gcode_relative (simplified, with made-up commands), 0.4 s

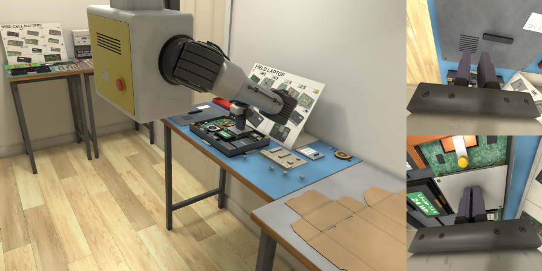R 511 61 47, 0 0 -100, 100 -8 0, 2. L 438 392 125, 0 0 -100, 100 -8 0, 15. Base. Camera -433 -840 624, 57 70 -44, 79 -62 3

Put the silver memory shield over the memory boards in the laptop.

T1 G91 G1 X0.0 Y0.4 Z-5.7 A0.0 B0.0 C0.0 S13.0
